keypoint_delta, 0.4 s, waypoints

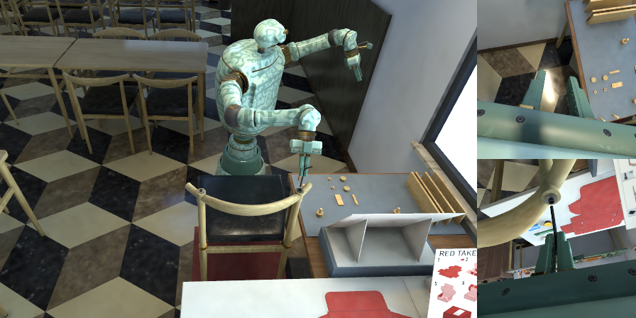R 280 827 911, -3 79 -61, 100 1 -5, 4. L 653 751 1572, 47 86 -18, -34 -1 -94, 32. Base. Camera 1976, 3 65 76, 100 -5 0

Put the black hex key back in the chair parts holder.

R510463510496518530487518527 L500500500 B500500500
